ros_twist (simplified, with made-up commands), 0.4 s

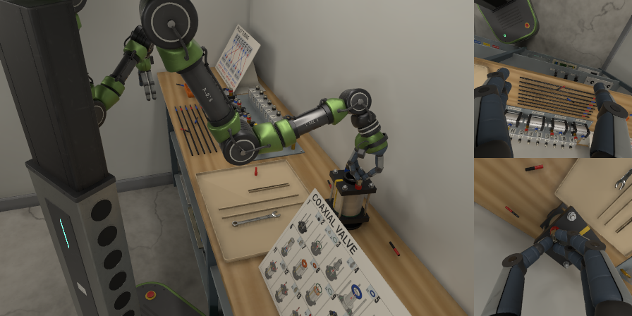R 486 -582 1076, -1 3 -100, -14 99 3, 1, tips 0 -9 146, 12 12 147, -12 7 145. L 414 320 1123, 0 0 -100, 42 91 0, 126, tips 0 75 145, 12 -74 147, -12 -74 147. Base. Camera -518 -900 1780, 65 52 -55, 63 -78 1

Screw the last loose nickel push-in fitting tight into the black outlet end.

right_twist: {linear: {x: -0.008, y: 0.000, z: -0.016}, angular: {x: -0.01, y: 0.01, z: -1.50}}
right_gripper: {position: 0.001}
right_thumb: {thumb_x: 0.000, thumb_y: 0.000, thumb_z: 0.000}
right_index: {index_x: 0.000, index_y: -0.011, index_z: -0.001}
right_middle: {middle_x: 0.000, middle_y: 0.009, middle_z: 0.009}
left_twist: {linear: {x: -0.001, y: 0.002, z: 0.000}, angular: {x: 0.00, y: 0.00, z: 0.00}}
left_gripper: {position: 0.126}
left_thumb: {thumb_x: 0.000, thumb_y: 0.000, thumb_z: 0.000}
left_index: {index_x: 0.000, index_y: 0.000, index_z: 0.000}
left_middle: {middle_x: 0.000, middle_y: 0.000, middle_z: 0.000}
cmd_vel: {linear: {x: 0.000, y: 0.000}, angular: {z: 0.000}}
